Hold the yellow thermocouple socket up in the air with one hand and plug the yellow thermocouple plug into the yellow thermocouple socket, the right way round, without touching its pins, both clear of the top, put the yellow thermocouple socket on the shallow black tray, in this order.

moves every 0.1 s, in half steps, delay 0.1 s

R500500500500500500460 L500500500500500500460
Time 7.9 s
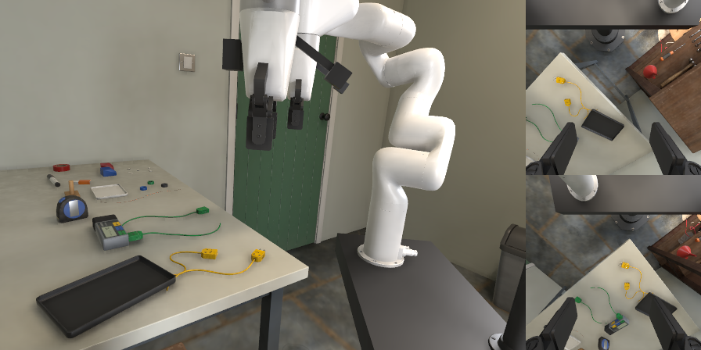C514 R519517432500600500491500400089e606476488 L501516360500600500491500400089e577468288

R494504499500510498460 L500500500500500500460
R485508496500524498460 L500500500500500500460
R471518491501544494469 L500502504500490500472
R458526489501566492500 L501506510502474500500
R448536484503582490500 L500512520504452498500
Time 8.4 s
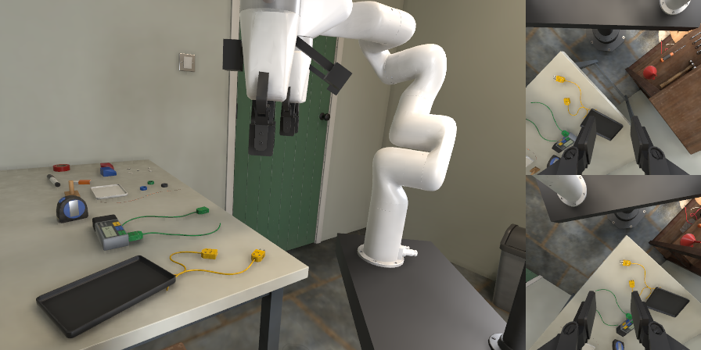C514 R515520431503600500469501405046e604474485 L501516360500600500496500400046e577468288

R444538484505588491500 L499518528506428495500
R442542485507590489500 L502524538506412495500
R442546485507590489500 L502528538505406493500
R442548485509592491500 L501528540505402493500
R444552484511590491500 L501530542507400491500
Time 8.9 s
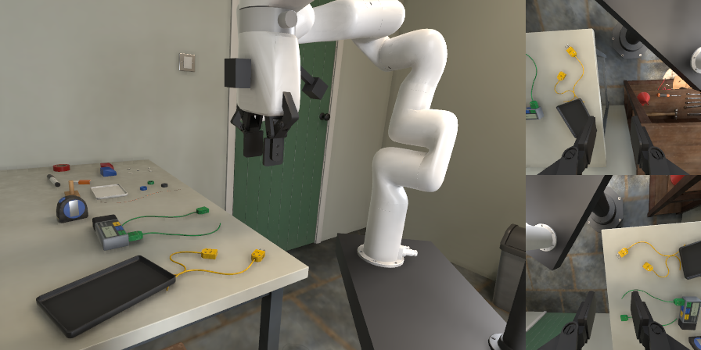C514 R500530427513599499411511456046e593468467 L501522369502600505561503421046e576468291

R448552486513590490500 L503532540505402489500
R448552486515590490500 L502532538505402487500
R450554486517590490500 L503534540505402487500
R452556485517588488500 L500534538504400485500
R454558487519590488500 L500534538504400485500
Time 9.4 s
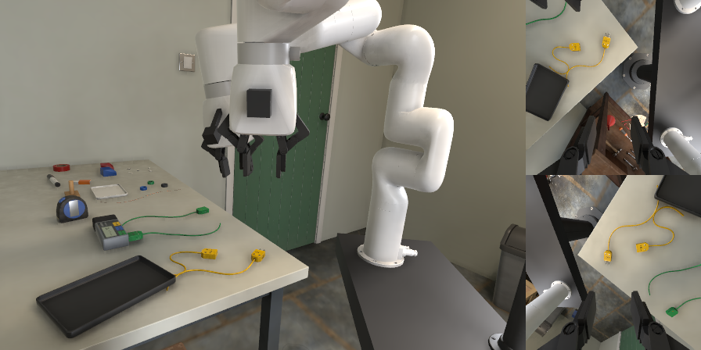C514 R487544423522598499409521535046e577469453 L502530379505599512600495497046e574468295

R456560487521588490500 L500538538502402484500
R460562488525588489500e442528450 L502538536502402482500
R463562490525588489500e444534450 L502538536502402480500
R467560490525584489500 L502540532502404480500
R471554491525580491500 L502540534501404478500
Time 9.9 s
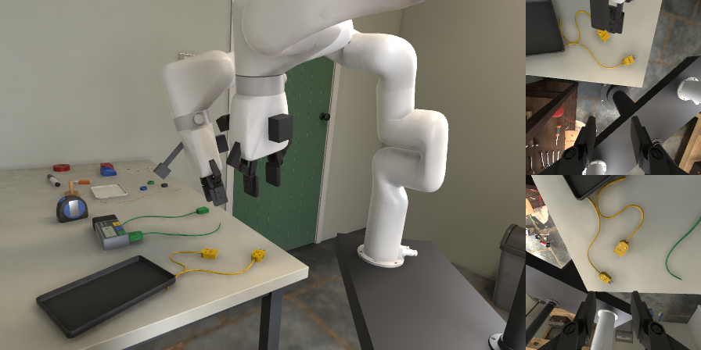C514 R476559420531595498464514592046e560476440 L502540388508598519564481574046e570468299

R479546494523566491500 L502542532501402476500
R488534497515546494500 L499542530499404476500
R494518499510526497500 L501540530499404474500
R498508500 L501540528499404472500
L501544524499404470500
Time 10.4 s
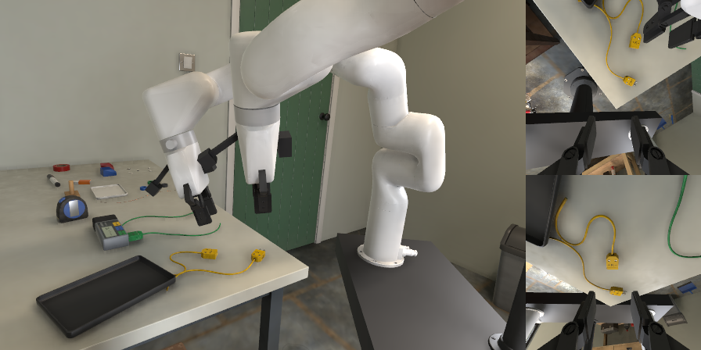C514 R472568419536593497508500600046e552482434 L502550396510596526481476595046e567469303

L501544524499406470500
R500500500500500500500 L503542522497410470500
L502540520497414470500
L502532516497430476500
L499522510498450482500
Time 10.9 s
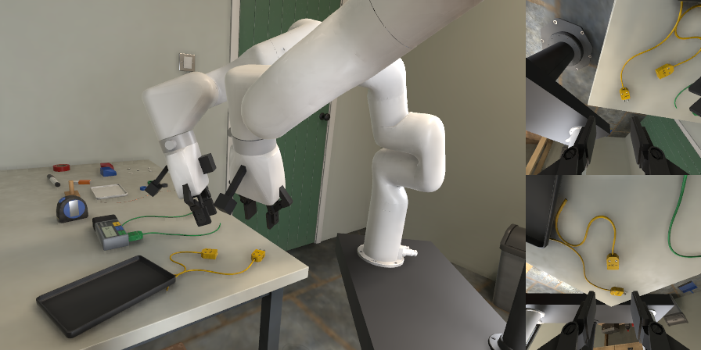C514 R472568419536593497508500600046e552483434 L503561402513594532415494552046e562470307

L500514504499472490500
L500506502502488496500
hold
hold
hold
R500512500
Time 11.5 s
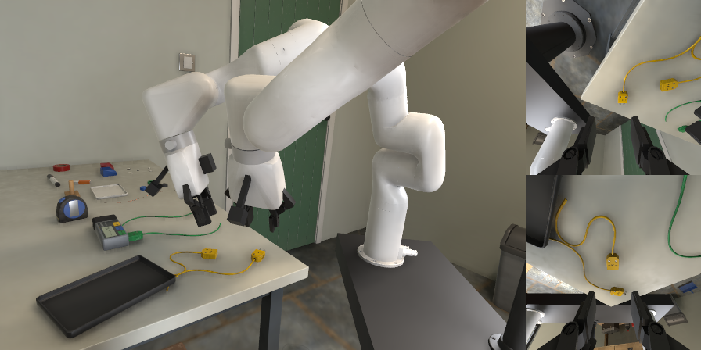C514 R472568419536593497507500600046e552483434 L503563403513593534406500535046e562470308

R502528498
R504552498
R502564498
R500572502
R500568502
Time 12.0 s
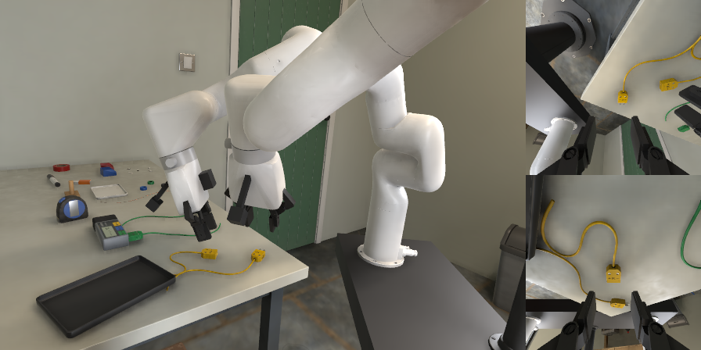C514 R472579419536593498507500600046e550484433 L503563403513593534406500535046e562470308

R500552500
R500534498
R500518500
hold
hold
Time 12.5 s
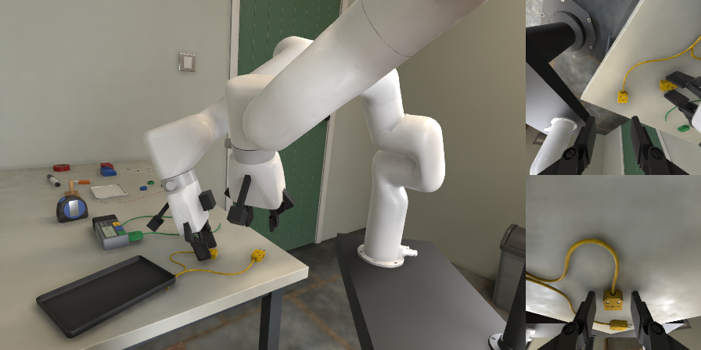C514 R473589419536593498507500600046e547487431 L503563403513593534406500535046e562470308

hold
hold
R500500500500500500460
R500500500500500500460
R500500500500500500460
R500500500500500500462
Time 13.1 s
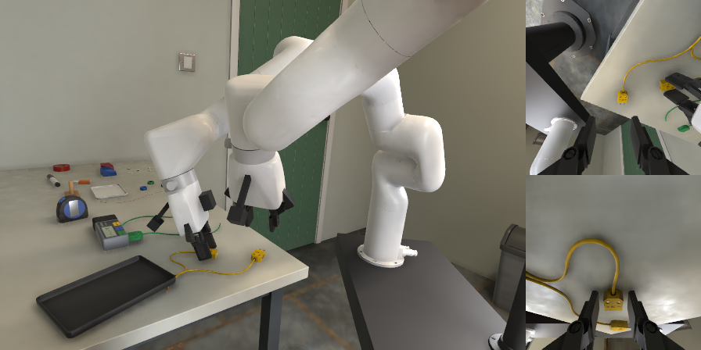C514 R472589419536593497507500600030e547487431 L503563403513593534406500535046e562470308

hold
hold
R500498502
R498482502 L499504508
R496462502500504500500 L498510516
R489436507500518504500e519482510 L499520530
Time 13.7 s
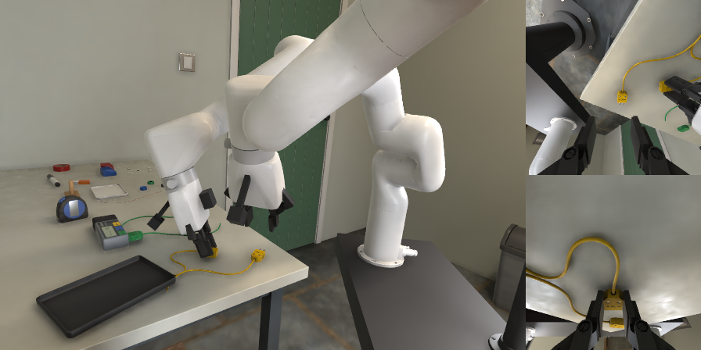C514 R473587419536593497508500600024e547487431 L503564404513593534406500535046e561470308

R485426514500538504500 L498528538
R480430518501558506500 L497536543
R476448523502570504500 L495540541
R476464521500576502500 L496540537500500500500
R476474517498578502500 L500538532500502500500
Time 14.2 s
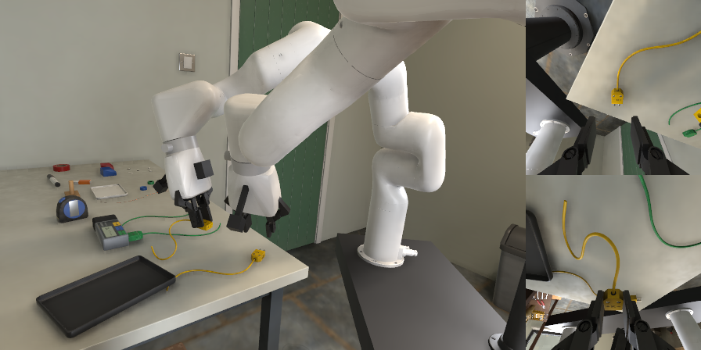C514 R468571423528595485550499587024e552482435 L502572413513593534407500536046e555474315

R481482510496574500500 L498532520e489514527
R486488500496566496500 L497524510
R491490493496552496500 L498510504
R497492490496536498500 L500504502
R501496494498518498500
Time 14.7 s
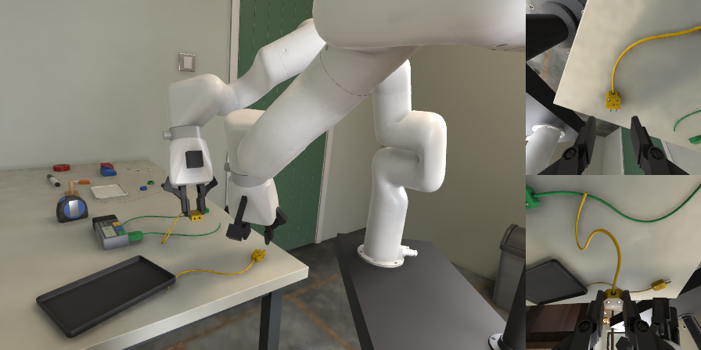C514 R464567424516594469589500546024e556478439 L502578417513593533407500536046e552477321

R500498496
hold
hold
hold
L500510500
L500524500500498502500
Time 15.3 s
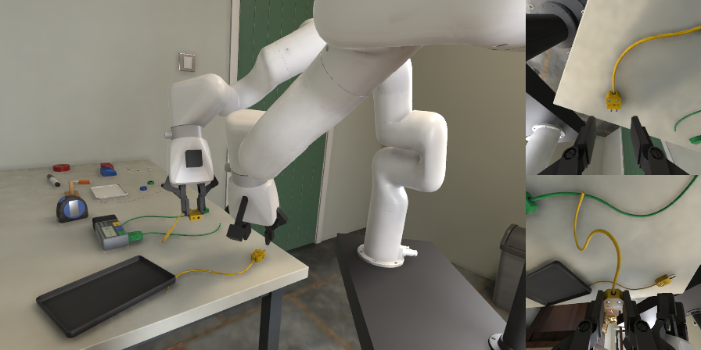C514 R464567423515593467591500542024e557478440 L502578417513593533407500536046e552477321

L500542500
L500548502
L498542502
L500532498
L498514500
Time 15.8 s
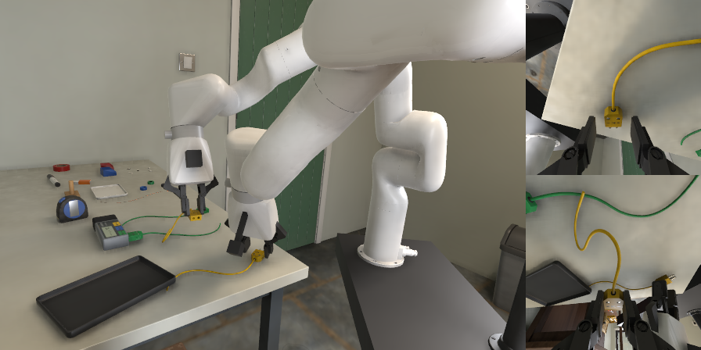C514 R464567423515593467591500542024e557478440 L502587418512593533407500536046e549480324

hold
hold
hold
L500498500500500500460
L500498500500500500460
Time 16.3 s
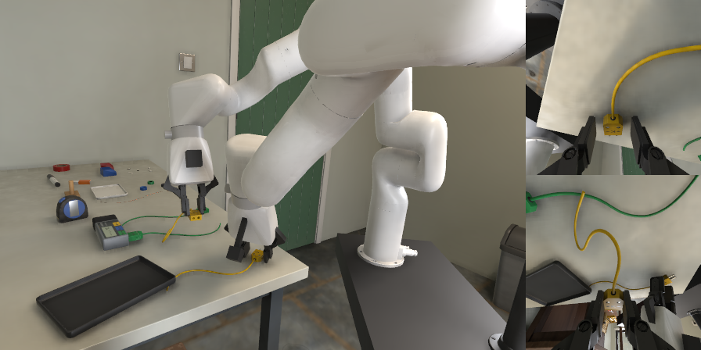C514 R464567424515593467591500542024e557478440 L502589418512593534406499535046e549480325

L500500500500500500460
L500500500500500500464
hold
hold
R502500498 L500492500
R506500495 L500476498
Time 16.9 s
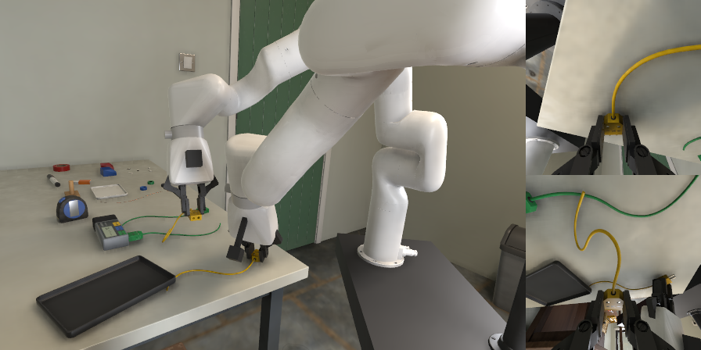C514 R464567423515593467591500542024e557478440 L502589418512593534406499535024e549480325

R511500491 L493452491498494500500
R517500486 L485432478498482500500
R520500484 L475428461496468500500
R520500482 L466438446496456498500
R514500484 L456454437496446498500
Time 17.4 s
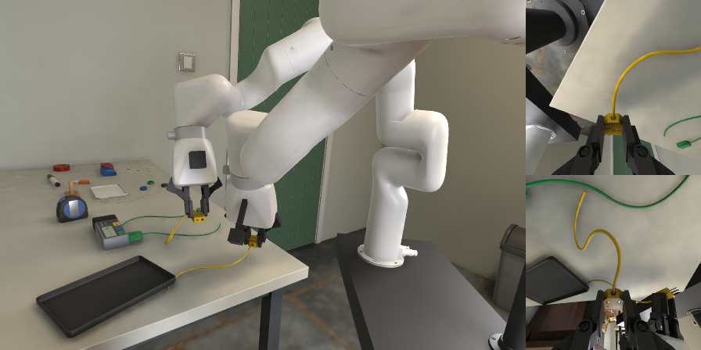C514 R467567421515593467591500542024e559476440 L499577413508594534403499524024e554475319

R511500487 L448464434498440500500
R507500493 L445476444500440500500
L442484452502442500500
R500500498 L446488466504452502500
L458490485504466502500
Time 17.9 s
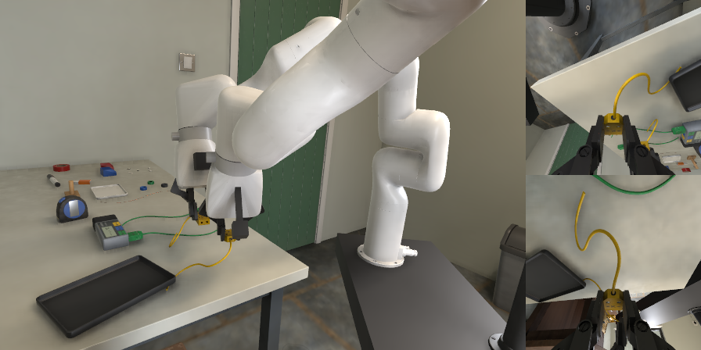C514 R470567418515593467591500542024e562475441 L486568398491594533404500473024e560471310

L473494497502480502500
L486498502
L496500500
hold
hold
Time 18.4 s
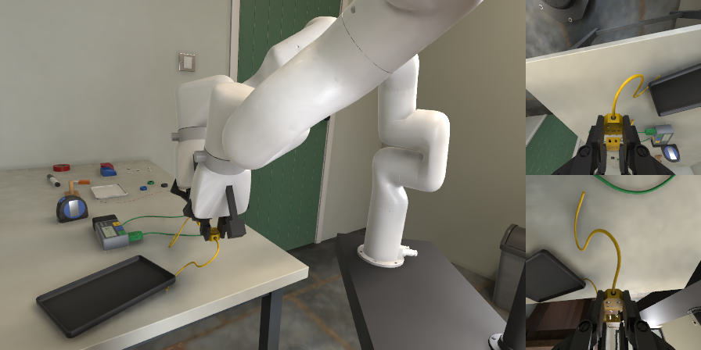C514 R470567418515593467591500542024e561475441 L479567397485593533409500458024e559471311

L497502510
L492502521500498500500
L489502529
L487500528
L489502523
L492500519
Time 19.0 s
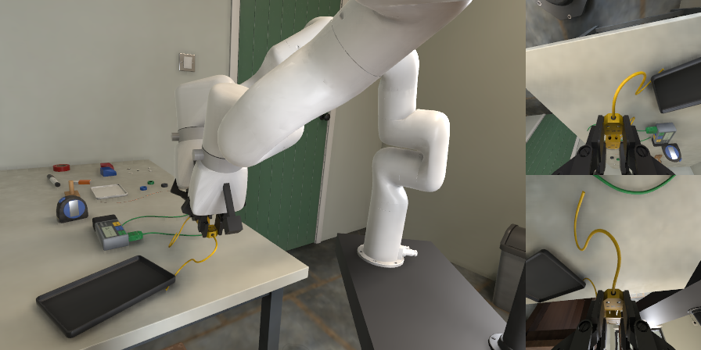C514 R470567418515593467591500542024e561475441 L477567401485593532410500457024e557473314

L495500513
R500500498 L495498509
L497500508
R501500494498498500500 L497498508502500502500
L499498506
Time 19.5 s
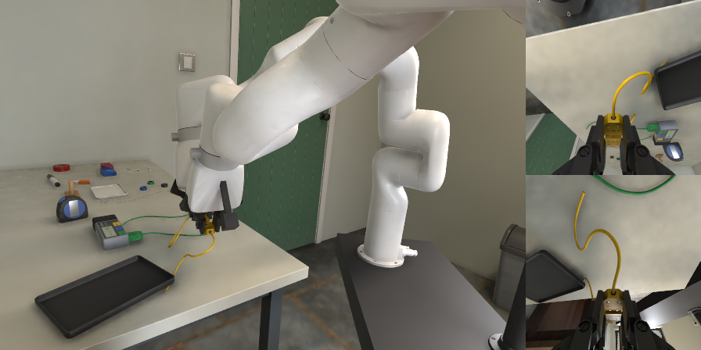C514 R469567418515594468591500542024e561475441 L476567405485593532410500457024e555474316

hold
hold
R503500494 L497496510
R505500491 L496496515
R507502487 L494494517502502502500
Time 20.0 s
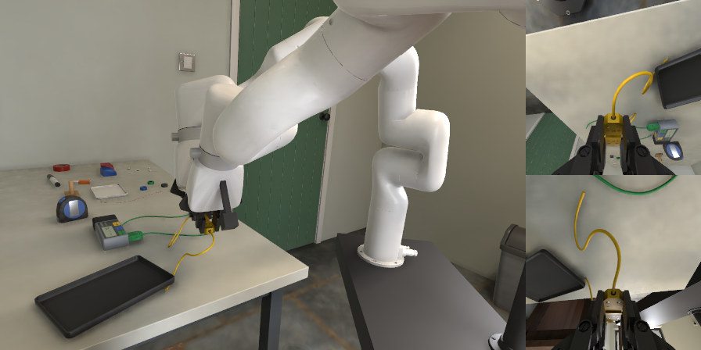C514 R469567418515593467591500542024e561475441 L475567406484593533410500457024e555474317

R508502485498498498500 L496494515
R508502481 L494492517
R510502479 L494490519504500504500
R511504475496496496500 L494490521
L495490523
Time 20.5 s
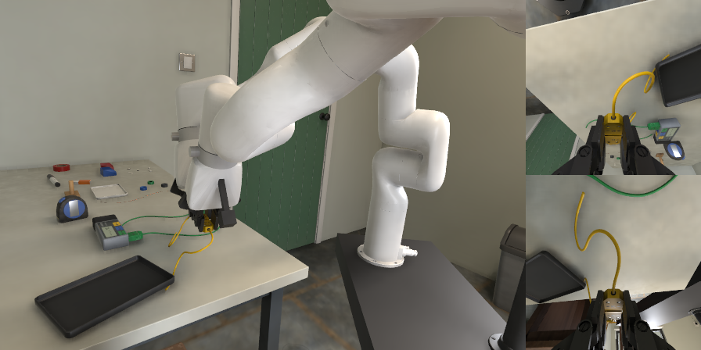C514 R469567419514594468591500541024e562475441 L475567407484593532410500457024e554475318

hold
R511502475496496498500
hold
hold
hold
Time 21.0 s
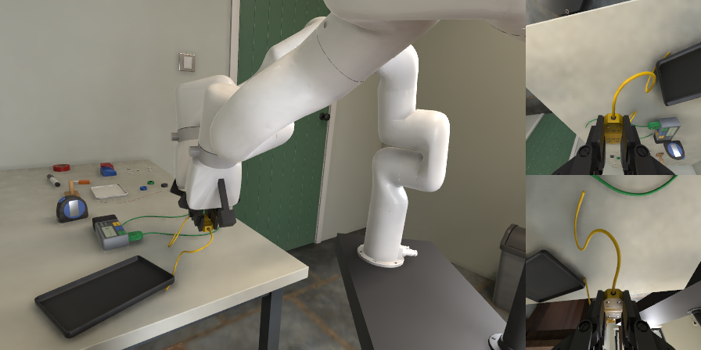C514 R469567418515593467591500542024e561475441 L475567408484593532410499457024e554475318

hold
R510502479 L498492514
R508502485498498498500 L497492510504502502500
R505500489 L497496506502502502500
R502500496500500500500 L498498502500500500500
R500500500 L498500500
R500500504 L500502498
R498500504502500500500
hold
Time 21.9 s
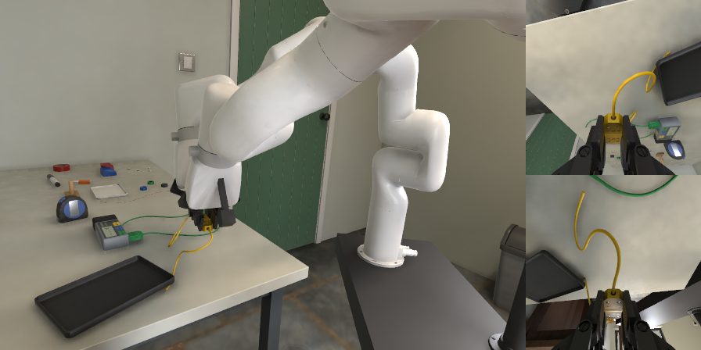C514 R469567419515593468591500542024e561475441 L474567408484593533410500457024e554475318

hold
L500502496
hold
L500502496498500498522
hold
hold
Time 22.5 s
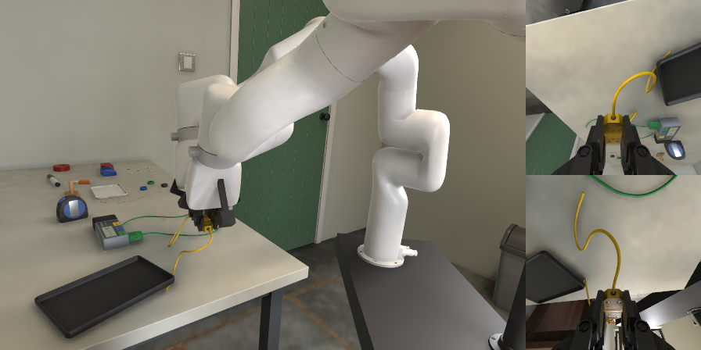C514 R469567419515594468591500542024e561475441 L474567408485593532410500457028e554476318

hold
hold
hold
L504492496
L507478487
L513458474
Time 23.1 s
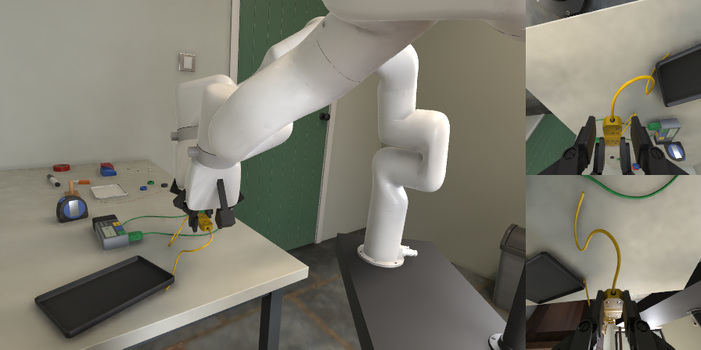C514 R469567419515594468591500542024e561475441 L475567407485594532410500457046e554475318

Re503500494 L519440458
R495500494500504500500 L526430445
R486500482500508500500 L527422436
R470502467502518502500 L532424432
R456502451502530502500 L532424430
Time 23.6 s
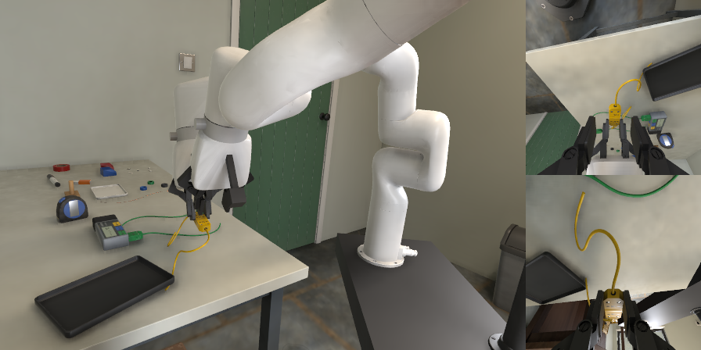C514 R468567418514594468592500539024e561476439 L480552396484593532410500457046e563470306

R445506442502542502500 L532428432
R441508438502550502500 L531434436
R441514438500554502500 L526444447
R441516438498556504500 L520458461
R443524442496558502500 L509476477
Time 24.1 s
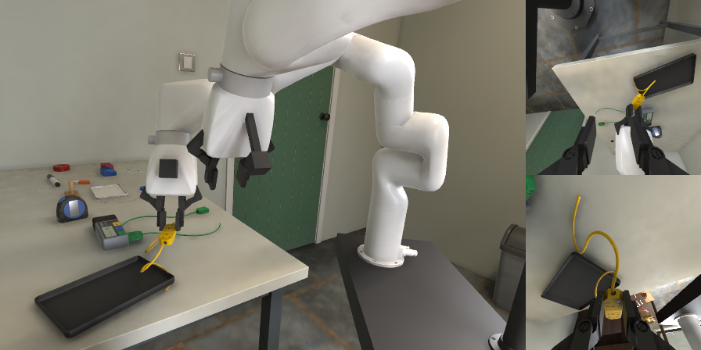C514 R454569404502594467600500504024e556481431 L487534380484593533410500457046e576468289

R445530442496556502500
R450542449496546502500
R459556456496528502500e475544461
R472558469498514502500
R484550484 L500500500
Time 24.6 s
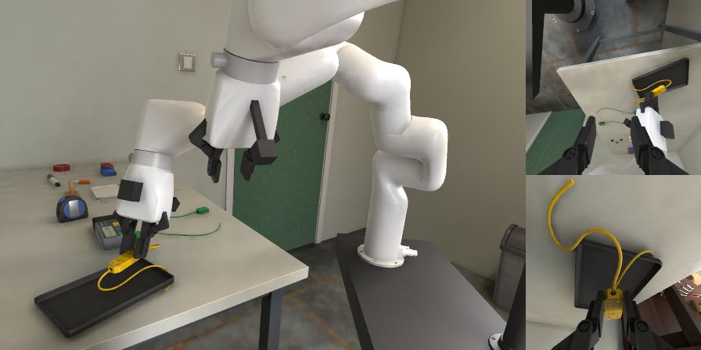C514 R441578390487593467593500463024e550490422 L489531377485593532410500457046e578468287

R492528497
R496512502498500502500
R502504500
hold
hold
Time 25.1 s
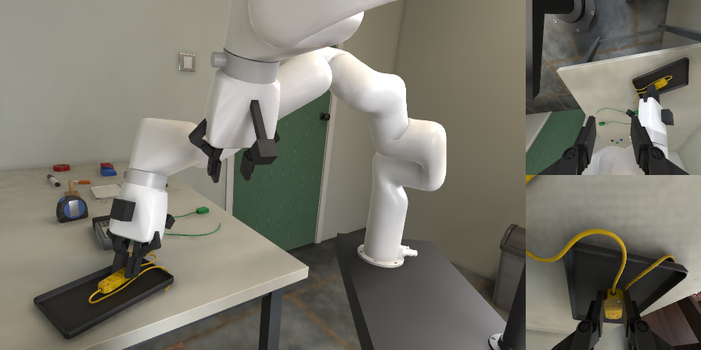C514 R439585388485593467592501461024e547494419 L489531377485594532410500457046e578468287

hold
hold
hold
R492502503500492500500
R485504506500484500500
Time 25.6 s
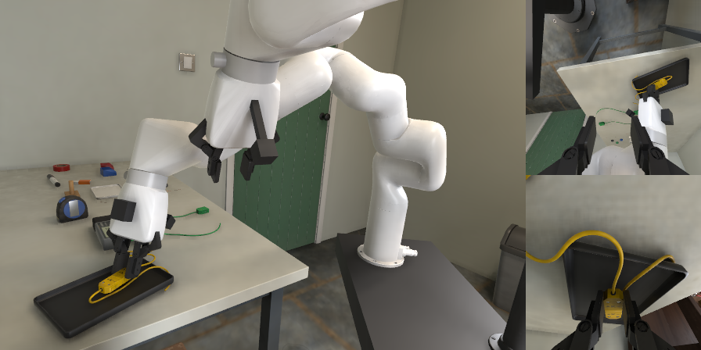C514 R439585388485593467592501461024e548494419 L489531377485594532410500457046e578468287

R481508508500480500500
R483510508500480500500
R487512506500486500500
R493512505500492500500
R498510500
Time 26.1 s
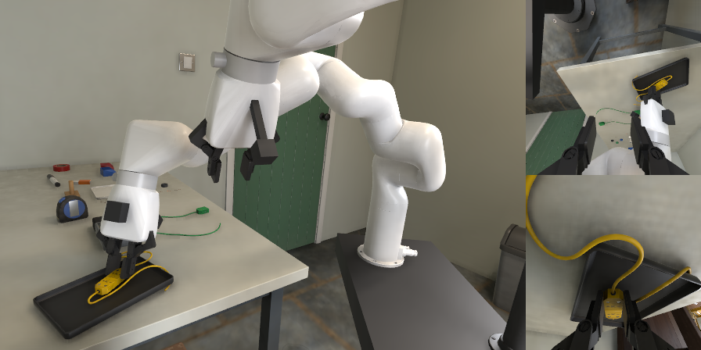C514 R435587390490593465597501475024e542498421 L489531377485594532410500457046e578468287

R500506498
hold
hold
hold
R500504500502500498516
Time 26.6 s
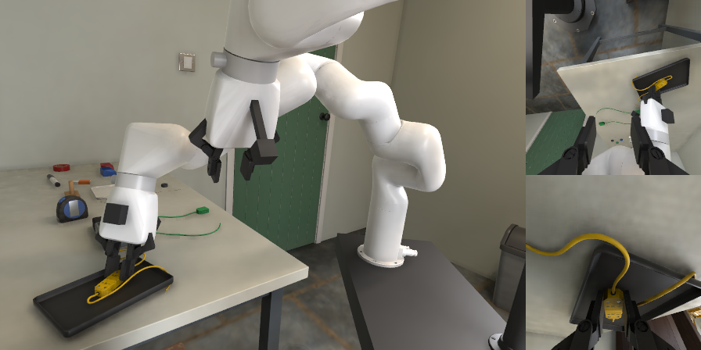C514 R435588390490593464597501476024e541499421 L489531377485594532410500457046e578468287

hold
R500504500500500500500
hold
R502494500
R502480502
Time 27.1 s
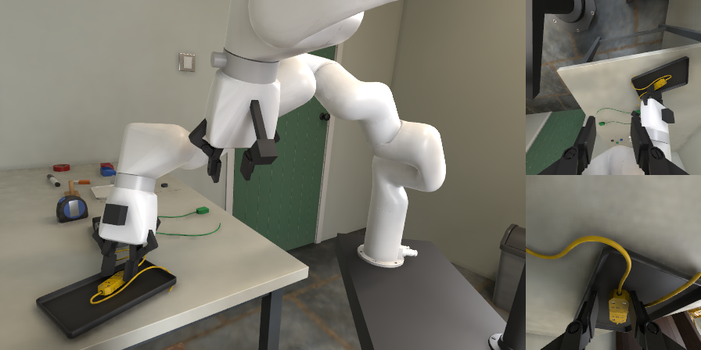C514 R435588390491593465597501476040e541499421 L489531377485594532410500457046e578468287

R500454502
R499428506
R499414508
R503416512
R503430512
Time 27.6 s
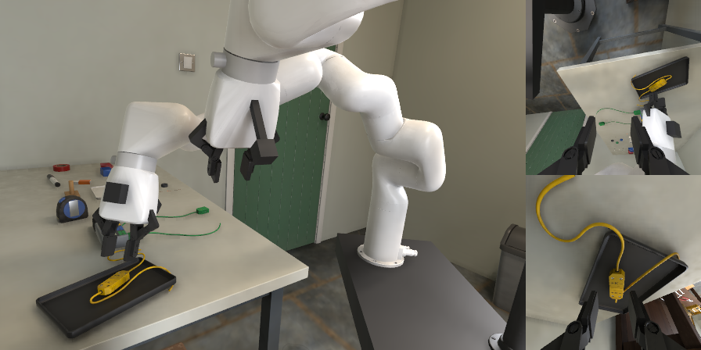C514 R435575391490593465597501476040e544494424 L489531377485594532410500457046e578468287

R501446508
R500470504
hold
hold
hold
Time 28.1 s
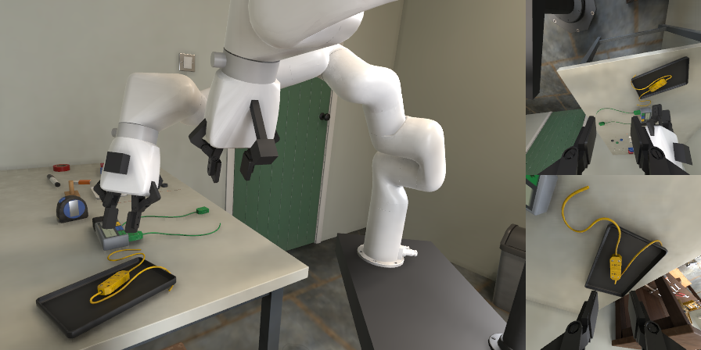C514 R436564392491593465597501476040e546491426 L489531377485594532410500457046e578468287

R500500498
hold
hold
hold
hold
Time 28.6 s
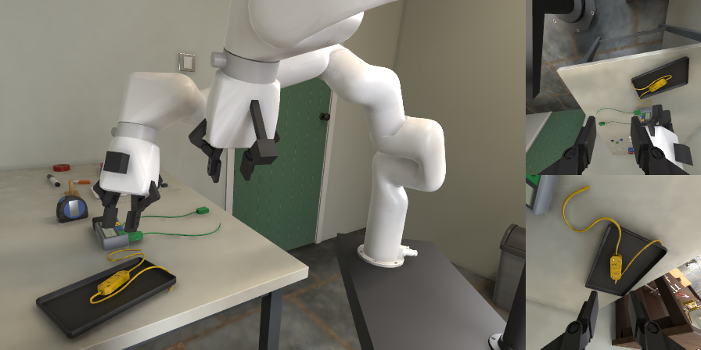C514 R436564392491593465597501476040e546491426 L489531377485594532410500457046e578468287

hold
hold
hold
hold
hold
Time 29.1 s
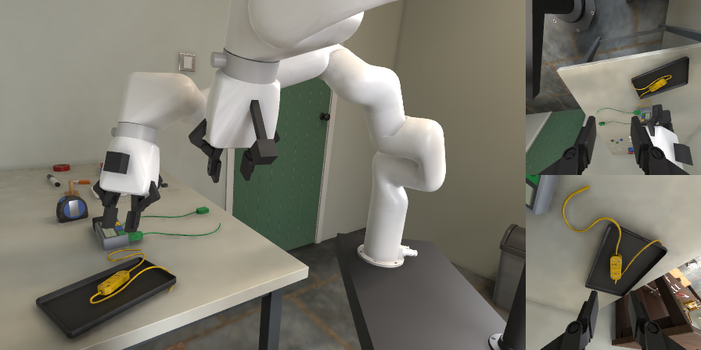C514 R436564392491593465597501476040e546491426 L489531377485594532410500457046e578468287

done
